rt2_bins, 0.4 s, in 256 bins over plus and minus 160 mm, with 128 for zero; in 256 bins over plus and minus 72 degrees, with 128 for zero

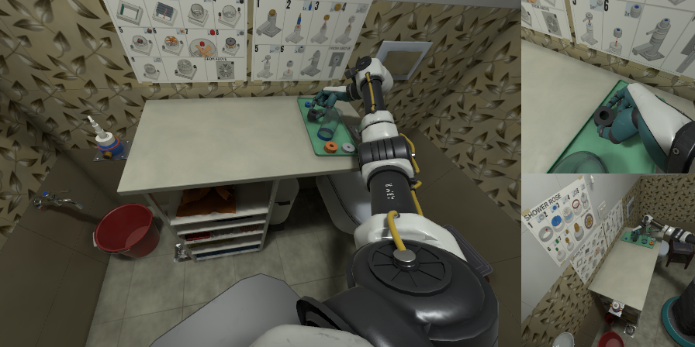R 537 -626 43, 14 48 -87, 96 -27 0, 23, tips 15 21 124, 16 73 126, 6 44 63, -10 41 57, -22 41 51. Base. Head -34 45. Camera 124 -52 474, 48 -39 -78, -55 -83 7

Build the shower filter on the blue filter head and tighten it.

0 163 177 155 128 128 120 233 128 128 128 128 128 128 128 128 128 128 129 127 128 129 128 128 128 128 128 128
